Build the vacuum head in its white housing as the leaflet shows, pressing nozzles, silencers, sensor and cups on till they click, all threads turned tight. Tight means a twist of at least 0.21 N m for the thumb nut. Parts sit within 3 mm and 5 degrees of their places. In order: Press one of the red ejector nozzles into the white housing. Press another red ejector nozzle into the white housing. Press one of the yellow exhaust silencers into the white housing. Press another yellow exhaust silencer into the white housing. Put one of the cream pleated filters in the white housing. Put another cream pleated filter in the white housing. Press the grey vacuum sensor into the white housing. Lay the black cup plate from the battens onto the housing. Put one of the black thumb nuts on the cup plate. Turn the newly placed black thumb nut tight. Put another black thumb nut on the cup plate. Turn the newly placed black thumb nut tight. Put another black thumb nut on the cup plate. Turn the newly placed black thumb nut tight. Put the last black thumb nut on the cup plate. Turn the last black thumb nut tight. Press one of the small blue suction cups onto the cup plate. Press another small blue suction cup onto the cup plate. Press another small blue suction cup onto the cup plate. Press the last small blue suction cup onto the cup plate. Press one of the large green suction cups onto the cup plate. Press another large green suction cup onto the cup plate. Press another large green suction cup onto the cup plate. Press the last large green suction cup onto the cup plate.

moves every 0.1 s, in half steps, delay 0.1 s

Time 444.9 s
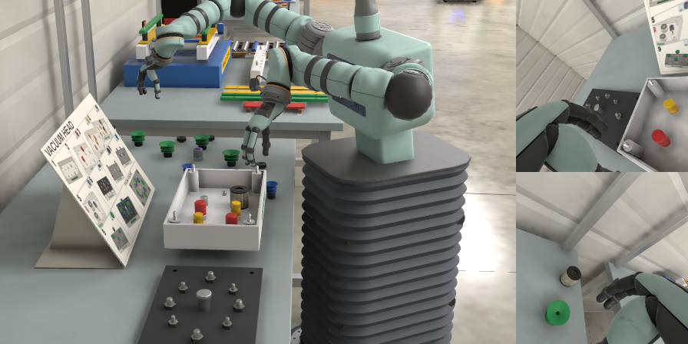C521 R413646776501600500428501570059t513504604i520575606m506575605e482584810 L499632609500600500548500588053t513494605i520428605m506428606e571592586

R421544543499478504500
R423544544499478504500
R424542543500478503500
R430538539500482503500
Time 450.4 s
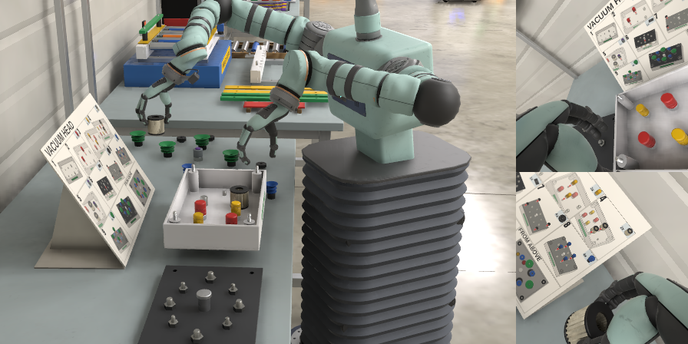C521 R434641700500600500403500476040t513513605i519565605m505565606e470580777 L499632609500600500585500553053t513494605i520428605m506428606e584595584

R550466415500480500500
R552468416500480500500
R552470416498480499500
R550474415497480500500
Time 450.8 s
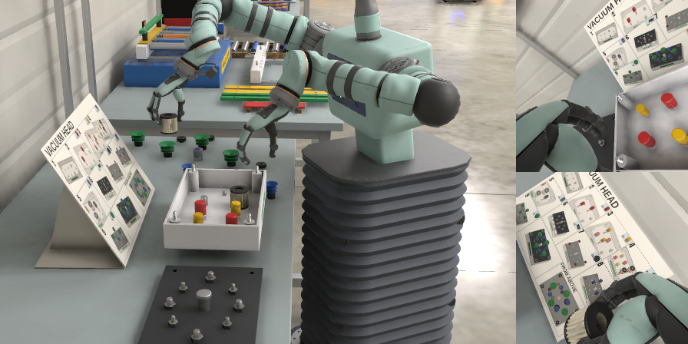C521 R445634681500600501408501461040t513513605i519565605m505565606e470577763 L500632609500600500585500553053t513494605i520428605m506428606e584595584

R551478413499480502500
R553486415500480500500
R553496415498480499500
R552512416497478500500
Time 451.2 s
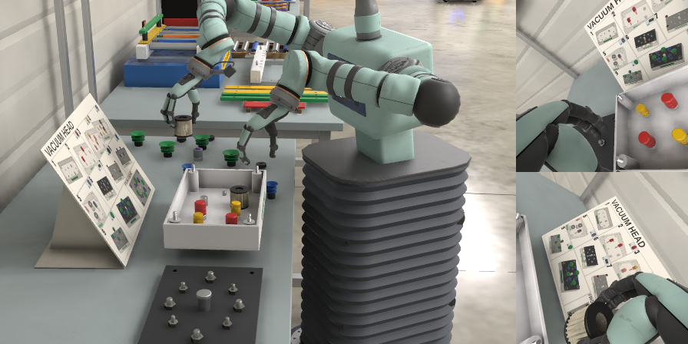C521 R457631661500600501415501447040t513513605i519565605m505565606e473576746 L500632609500600500585500553053t513494605i520428605m506428606e584595584

R548528421497478500500i501500500
R539552436497480500500
R528570454497482500500
R518576473499482502500i500499500
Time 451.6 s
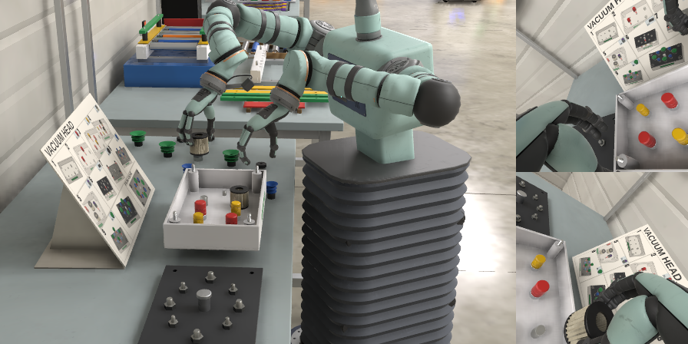C521 R466640645501600501424501435040t513513605i520565605m505565606e476584733 L500632609500600500585500553053t513494605i520428605m506428606e584595584

R509570492499484502500
R503552500497490500500e490548500
R502532504498494499500
R501514506
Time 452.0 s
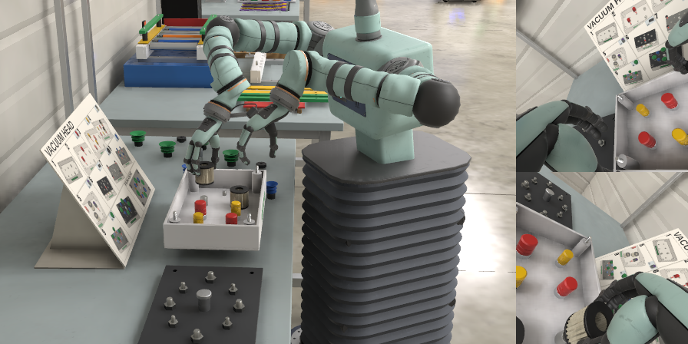C521 R468654642500600500431500428039t513513605i520565605m505565606e475593732 L499632609500600500585500553053t513494605i520428605m506428606e584595584

hold
hold
hold
hold
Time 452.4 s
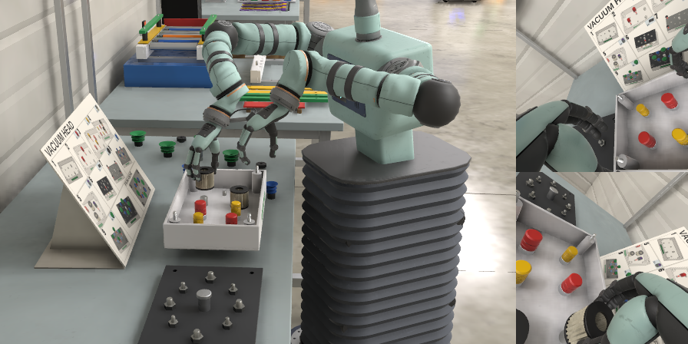C521 R468655642501600500432501427039t513513605i520565605m505565606e474594732 L500632609500600500585500553053t513494605i520428605m506428606e584595584

hold
hold
R499498504 L499496504
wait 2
R502496504
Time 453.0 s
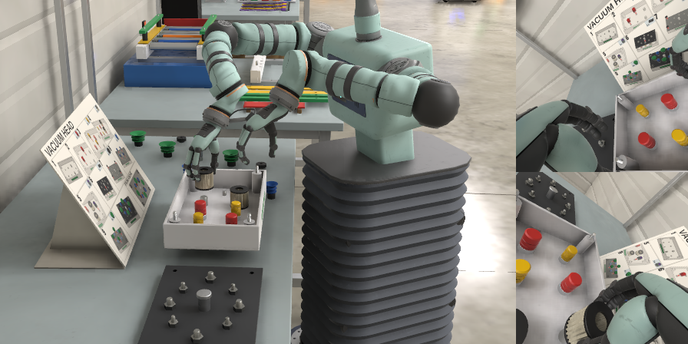C521 R467655642501600500432501427039t513513605i520565605m505565606e474594732 L499632610500600500585500553053t513494605i520428605m506428606e583595584

hold
R500500503
R499510502
R500518500
R502518501
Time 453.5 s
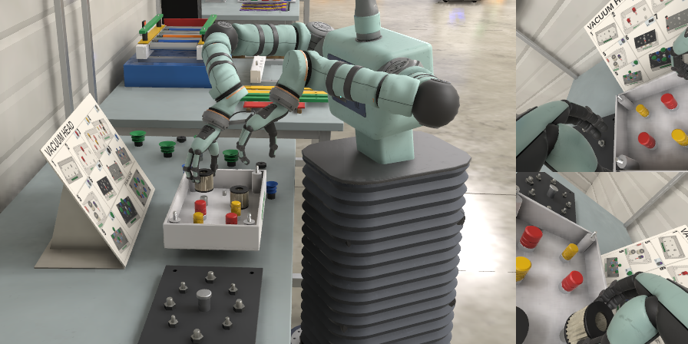C521 R467657642501600500431501427039t513513605i520565605m505565606e474595732 L499632610500600500585500553053t513494605i520428605m506428606e583595584

R502516501
R502514501
R500510503
R502508504
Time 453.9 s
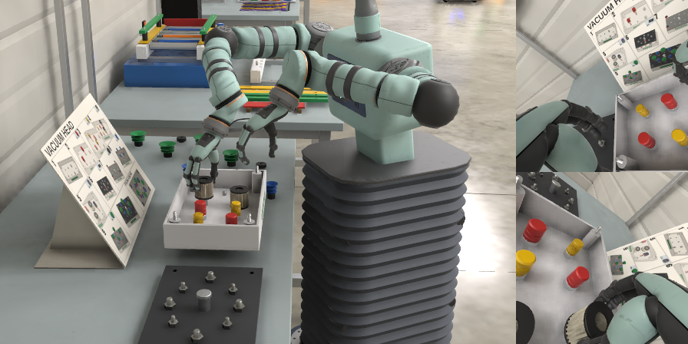C521 R467661642501600500432501427039t513513605i520565605m505565606e474598731 L499632610500600500585500553053t513494605i520428605m506428606e583595584

R502506504
hold
hold
hold
hold
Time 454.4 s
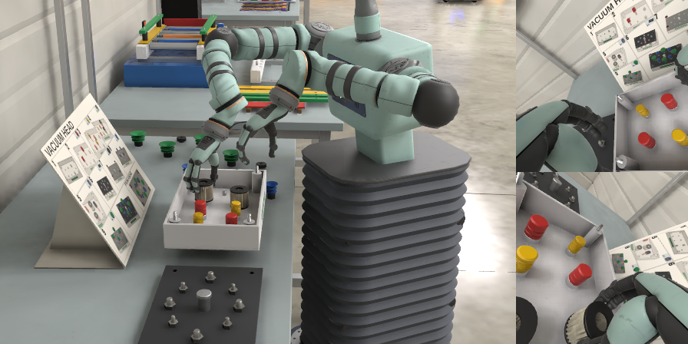C521 R467662642501600500432501427039t513513605i520565605m505565606e474598731 L499632610500600500585500553053t513494605i520428605m506428606e583595584

R500504503
R500510503
R503512502
R503510502
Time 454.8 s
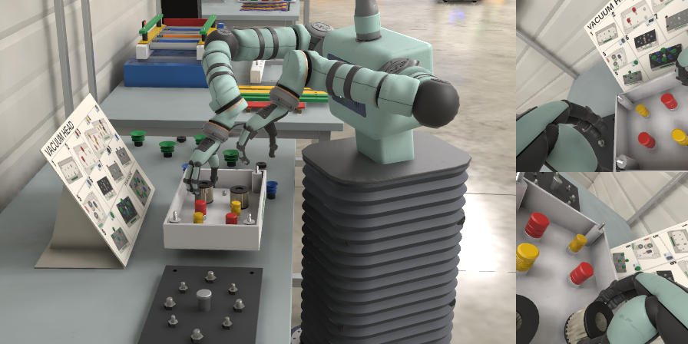C521 R467664642501600500431501427039t513513605i520565605m505565606e474600731 L499632610500600500585500553053t513494605i520428605m506428606e583595584

R500508503
R500504503
hold
hold
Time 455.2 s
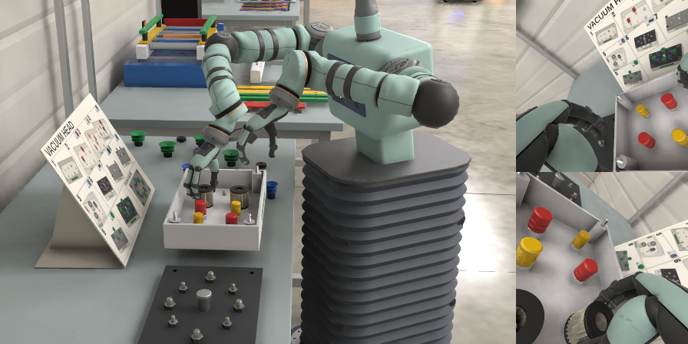C521 R467666642501600500432501427039t513513605i520565605m505565606e474601731 L499632610500600500585500553053t513494605i520428605m506428606e583595584

Rt500501500m500499500
Rt500499500m500499500
Ri500501500m500501500
R502498504t500498500i500502500m500502500
Rt500497500i500503500m500503500
Rt500496500i500504500m500504500
R502498501t500495500i500506500m500505500
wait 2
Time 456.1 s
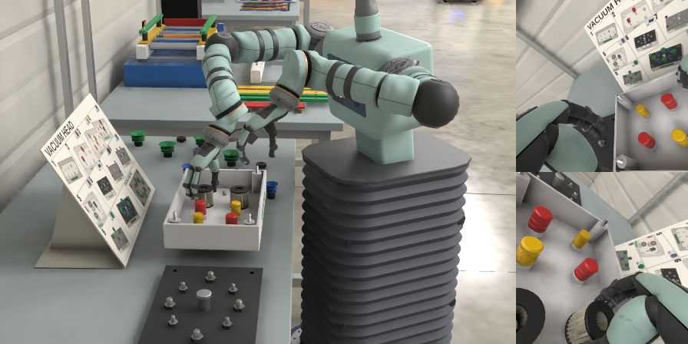C521 R467667642501600500432501427050t513508605i520571606m505571606e474601731 L499632610500600500585500553053t513494605i520428605m506428606e583595584

hold
hold
hold
R502484504
R502468504
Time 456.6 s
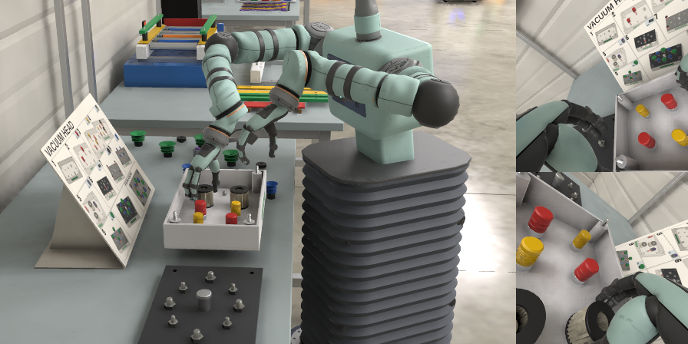C521 R467666642501600500431501427053t513506605i520572605m505572606e474600731 L499632610500600500585500553053t513494605i520428605m506428606e583595584

R501448508499510502500
R499436517500520500500i500498500m500497500
R497436533500528500500t500503500i500495500m500495500
R498446549500534500500
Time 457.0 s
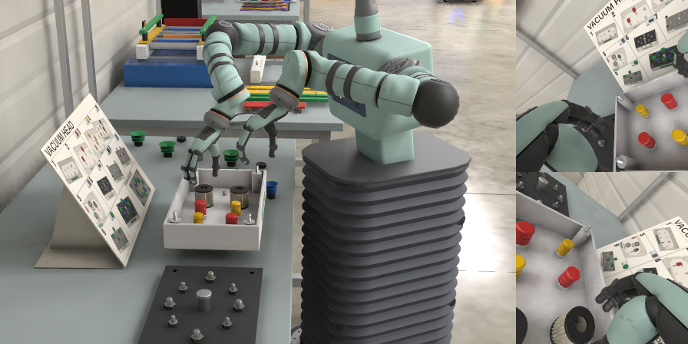C521 R467654646500600500422500437051t513506605i520570605m505570606e474591733 L499632609500600500585500553053t513494605i520428605m506428606e583595584

R494460564500536500500
R491474574500538500500t500503500
R491488577503538500500
R493496578503538500500e492486534
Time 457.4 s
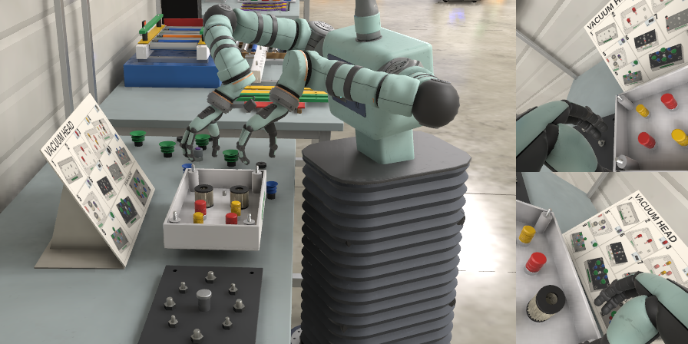C521 R465648660500600499408500461045t513510605i520567605m505567606e473583741 L499632610500600500585500553053t513494605i520428605m506428606e583595584

R493502578503538500500t500506499i499496500m500496499
R493508578503538500500t500500499i499500500m500500499
R493510578500538500500t500500499
R493512578500538500500t500498500i500502500m500502500
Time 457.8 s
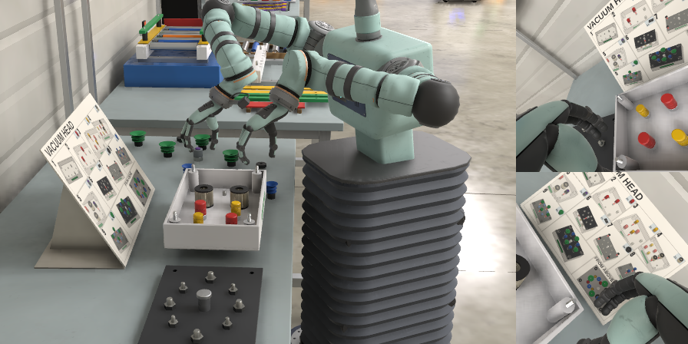C521 R463650677500600499401500489042t513512604i519567606m505566605e471580749 L499632610500600500585500553053t513494605i520428605m506428606e583595584

R493514578503538500500
R491514577503538500500
R491514577503538500500
R493516578503538500500
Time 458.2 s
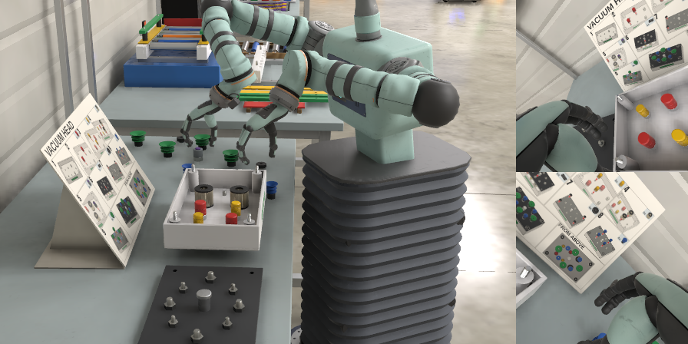C521 R461653693500600499401500517043t513511604i520567606m505567605e470579756 L499632610500600500585500553053t513494605i520428605m506428606e584595584

R493516578500538500500
R493516578500538500500e492514540
R493514578503538500500
R491514577503538500500
